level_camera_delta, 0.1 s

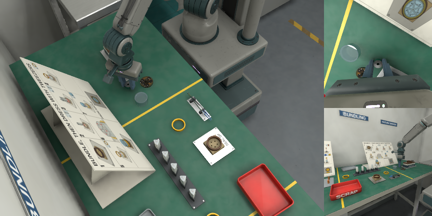R -166 962 659, 0 100 0, -93 0 36, 25. Camera 980, -4 86 50, 100 5 0

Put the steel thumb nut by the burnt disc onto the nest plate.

R500495500500493500494
